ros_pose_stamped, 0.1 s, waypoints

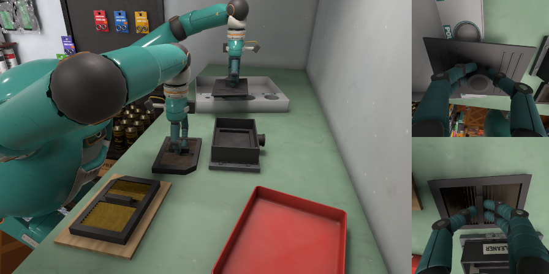R 411 -34 32, 1 0 -100, -8 100 0, 10, tips 0 -13 144, 12 13 145, -12 14 146. L 526 310 120, 1 0 -100, 9 -100 0, 23, tips 0 20 145, 12 -14 145, -12 -26 147. Base. Camera 587 -649 402, -14 87 -47, 99 17 1
right_pose: {position: {x: 0.4108, y: -0.0344, z: 0.0315}, orientation: {x: -0.040, y: 0.999, z: 0.000, w: 0.003}}
right_gripper: {position: 0.0098}
right_thumb: {thumb_x: 0.0000, thumb_y: -0.0134, thumb_z: 0.1442}
right_index: {index_x: 0.0115, index_y: 0.0134, index_z: 0.1455}
right_middle: {middle_x: -0.0115, middle_y: 0.0136, middle_z: 0.1456}
left_pose: {position: {x: 0.5262, y: 0.3102, z: 0.1196}, orientation: {x: 0.999, y: 0.044, z: 0.003, w: 0.001}}
left_gripper: {position: 0.0231}
left_thumb: {thumb_x: 0.0000, thumb_y: 0.0204, thumb_z: 0.1449}
left_index: {index_x: 0.0115, index_y: -0.0142, index_z: 0.1451}
left_middle: {middle_x: -0.0115, middle_y: -0.0255, middle_z: 0.1465}
base: {forward: 0.0000, left: 0.0000, turn_left: 0.000}

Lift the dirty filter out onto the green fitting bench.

right_pose: {position: {x: 0.4082, y: -0.0431, z: 0.0737}, orientation: {x: -0.041, y: 0.999, z: -0.001, w: 0.003}}
right_gripper: {position: 0.0268}
right_thumb: {thumb_x: 0.0000, thumb_y: -0.0229, thumb_z: 0.1453}
right_index: {index_x: 0.0115, index_y: 0.0213, index_z: 0.1465}
right_middle: {middle_x: -0.0115, middle_y: 0.0213, middle_z: 0.1466}
left_pose: {position: {x: 0.5266, y: 0.3094, z: 0.1200}, orientation: {x: 0.999, y: 0.044, z: 0.003, w: 0.001}}
left_gripper: {position: 0.0071}
left_thumb: {thumb_x: 0.0000, thumb_y: 0.0045, thumb_z: 0.1389}
left_index: {index_x: 0.0115, index_y: -0.0141, index_z: 0.1449}
left_middle: {middle_x: -0.0115, middle_y: -0.0009, middle_z: 0.1368}
base: {forward: 0.0001, left: 0.0000, turn_left: 0.000}
